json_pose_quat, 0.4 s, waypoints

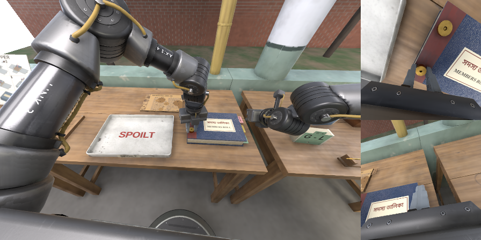R 578 -275 123, 82 4 -58, 5 -100 0, 0. L 500 -8 62, 0 0 -100, 27 -96 0, 25. Base. Head 6 46. Camera 130 8 502, 69 7 -72, 10 -99 0
{"right": {"position": [0.578, -0.275, 0.123], "rotation": [0.010, -0.887, -0.022, -0.461], "gripper": 0.000}, "left": {"position": [0.500, -0.008, 0.062], "rotation": [0.000, 0.990, 0.139, -0.001], "gripper": 0.025}, "base": [0.000, 0.000, 0.000], "head": [0.101, 0.799]}

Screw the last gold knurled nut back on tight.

{"left": {"position": [0.500, -0.007, 0.063], "rotation": [0.000, 0.935, -0.354, 0.000], "gripper": 0.000}, "head": [0.095, 0.800]}
